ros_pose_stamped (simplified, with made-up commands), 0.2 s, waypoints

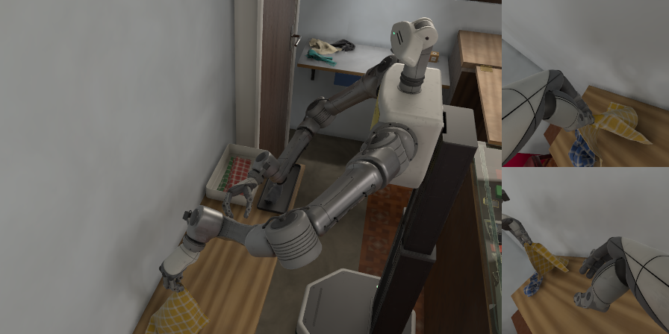R 530 165 165, -27 84 -47, 95 31 0, 36, tips 14 24 134, 25 76 135, 7 77 135, -12 77 132. L 603 538 230, 1 1 -100, -53 -85 -1, 0, tips 17 -44 135, 18 -57 136, 6 -54 135, -11 -51 131. Base. Camera 178 1222 1371, 21 -72 -66, -96 -29 1
right_pose: {position: {x: 0.5298, y: 0.1647, z: 0.1649}, orientation: {x: -0.504, y: -0.694, z: -0.302, w: 0.417}}
right_gripper: {position: 0.0360}
right_thumb: {thumb_x: 0.0143, thumb_y: 0.0245, thumb_z: 0.1341}
right_index: {index_x: 0.0248, index_y: 0.0764, index_z: 0.1354}
right_middle: {middle_x: 0.0068, middle_y: 0.0769, middle_z: 0.1354}
right_ring: {ring_x: -0.0117, ring_y: 0.0767, ring_z: 0.1317}
left_pose: {position: {x: 0.6035, y: 0.5381, z: 0.2304}, orientation: {x: -0.962, y: 0.274, z: -0.001, w: 0.007}}
left_gripper: {position: 0.0000}
left_thumb: {thumb_x: 0.0175, thumb_y: -0.0444, thumb_z: 0.1348}
left_index: {index_x: 0.0180, index_y: -0.0575, index_z: 0.1362}
left_middle: {middle_x: 0.0059, middle_y: -0.0540, middle_z: 0.1348}
left_ring: {ring_x: -0.0115, ring_y: -0.0511, ring_z: 0.1314}
base: {forward: 0.0000, left: 0.0000, turn_left: 0.000}

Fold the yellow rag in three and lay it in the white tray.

right_pose: {position: {x: 0.5296, y: 0.1649, z: 0.1651}, orientation: {x: -0.505, y: -0.694, z: -0.302, w: 0.416}}
right_gripper: {position: 0.0355}
right_thumb: {thumb_x: 0.0146, thumb_y: 0.0244, thumb_z: 0.1341}
right_middle: {middle_x: 0.0067, middle_y: 0.0770, middle_z: 0.1354}
left_pose: {position: {x: 0.5999, y: 0.5120, z: 0.2570}, orientation: {x: -0.949, y: 0.314, z: -0.002, w: 0.002}}
left_thumb: {thumb_x: 0.0200, thumb_y: -0.0697, thumb_z: 0.1241}
left_index: {index_x: 0.0208, index_y: -0.0387, index_z: 0.1289}
left_middle: {middle_x: 0.0057, middle_y: -0.0482, middle_z: 0.1319}
